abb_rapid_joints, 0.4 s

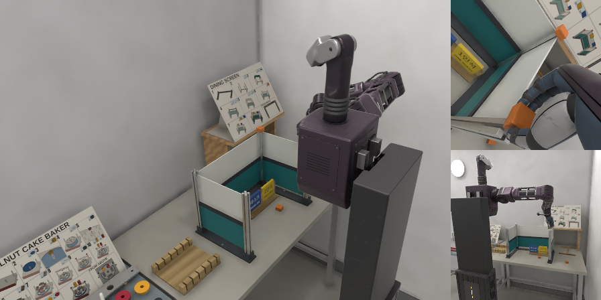R joints 47 94 -71 110 61 -45 27, 383 -454 354, -16 -18 -97, 99 -2 -16, 24, tips 13 21 104, 18 57 105, 4 58 105, -11 52 102, -23 54 92. Torso joints 933. Base. Camera -352 848 1157, 60 -63 -50, -75 -66 -7
MoveAbsJ [47.4,94.5,-70.6,109.9,60.8,-45.4,27.4], vmax, fine, tool0;
g_MoveTo 24.3;
Set_thumb [12.8,20.6,104.3];
Set_index [17.5,57.2,105.5];
Set_middle [3.6,57.8,105.4];
Set_ring [-10.7,52.2,101.9];
Set_little [-23.2,53.6,91.6];
Set_torso [932.5];
Set_base [0.0,0.0,0.0];

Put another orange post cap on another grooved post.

MoveAbsJ [46.3,96.6,-72.2,111.9,58.3,-41.6,29.5], vmax, fine, tool0;
g_MoveTo 9.2;
Set_thumb [13.1,34.7,101.3];
Set_index [17.8,48.0,103.2];
Set_middle [3.7,52.6,103.9];
Set_ring [-10.6,52.0,101.8];
Set_little [-23.2,53.7,91.7];
